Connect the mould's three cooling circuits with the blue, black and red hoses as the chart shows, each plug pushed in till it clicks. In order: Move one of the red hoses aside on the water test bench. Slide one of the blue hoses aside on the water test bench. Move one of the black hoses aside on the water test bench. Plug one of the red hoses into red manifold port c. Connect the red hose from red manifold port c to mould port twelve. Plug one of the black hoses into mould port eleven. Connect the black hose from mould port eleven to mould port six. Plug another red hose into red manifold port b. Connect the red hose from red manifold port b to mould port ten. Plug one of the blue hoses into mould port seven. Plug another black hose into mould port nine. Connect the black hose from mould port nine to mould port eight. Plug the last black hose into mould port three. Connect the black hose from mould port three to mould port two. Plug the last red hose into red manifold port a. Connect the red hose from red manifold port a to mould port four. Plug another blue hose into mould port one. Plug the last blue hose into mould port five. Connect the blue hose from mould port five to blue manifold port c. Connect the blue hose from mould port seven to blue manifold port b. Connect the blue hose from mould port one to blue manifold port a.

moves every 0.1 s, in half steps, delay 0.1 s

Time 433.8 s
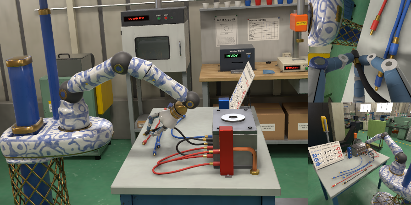C515 R488652683436568537557574464007t500480645i507502643m494502643e459567666

R515490513487544482500
R515490513488544484500
R515490513486544485500
R514490515485544487500
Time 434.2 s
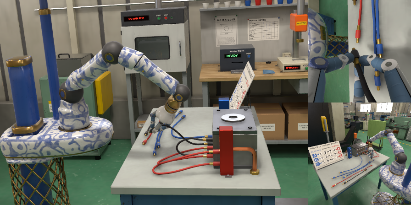C515 R492650686459578547549562439007t500480645i507503643m494503643e451555667

R514490515488544490500
R516490515492544491500e464462506
R516490515495546494500e469468504
R515490516496546496500e471472507
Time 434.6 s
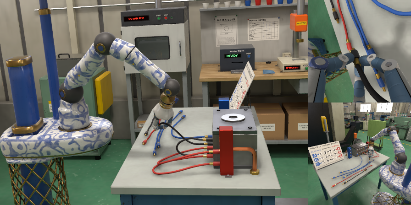C515 R496648690481584551528555421007t500480645i507503643m494503643e444547669

R516490518497546497500
R518490516499546499500
R516490512500546500500
R517492506500548500500
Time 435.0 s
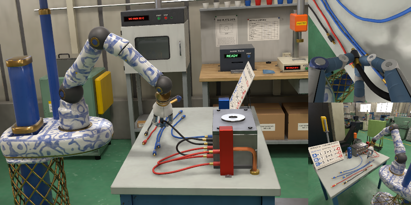C515 R500646693500584554499554416007t500480645i507503643m494503643e439542671

R518494499497546500500
R521496494497546500500
R522498491499546499500
R520500487499546499500
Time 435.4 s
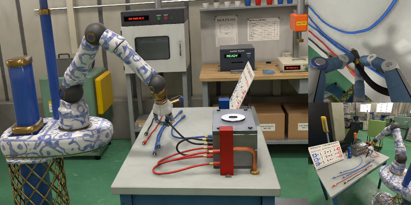C515 R505646692518585550470553421007t500480645i507503643m494503643e435538674

R520500487497546500500
R522498488497546500500
R522498488499548499500
R522498488499548499500
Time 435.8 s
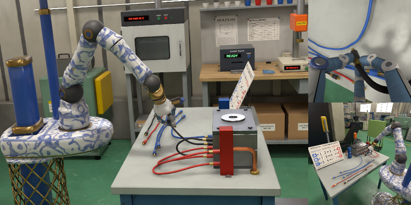C515 R511646689534585540444552436007t500480645i507503643m494503643e433535677

R520500490499546501500i476486480m524486480
R522500488499546501500
R522498488497546500500
R523498490497546500500
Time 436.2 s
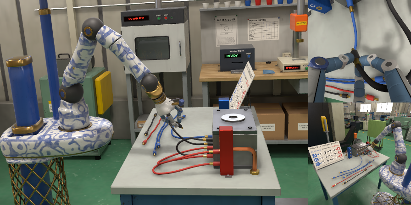C515 R516646686545586526425552459007t500480645i507503643m494503643e432533682

R523498490497546500500
R522498488499546501500
R523498487499548501500
R525500488497548500500
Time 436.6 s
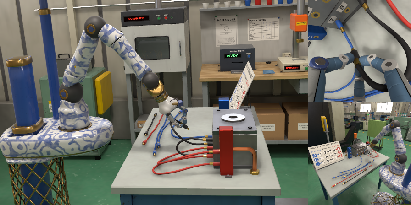C515 R521645683550586508415551488007t500480645i507503643m494503643e435532690

R526502490497546494500
R526506490498540489500
R519514491496526484500
R512520495497512481500
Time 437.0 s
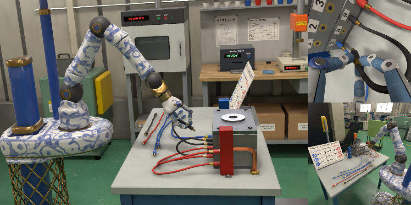C515 R527647681557582493419557512007t500480645i507503643m494503643e438534692

R510516493497506479500
R512514495495502474500
R513522499493498466500
R517528501493496457500e522582388
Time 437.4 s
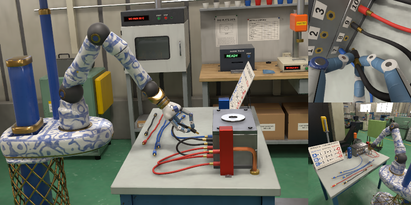C515 R529651679570570487431572511007t500480645i506503643m494503643e439543670

R518528499495494453500e527594402
R517530501496494457500e529598419
R517534501496496469500e529592440
R518538499497496479500e529582460
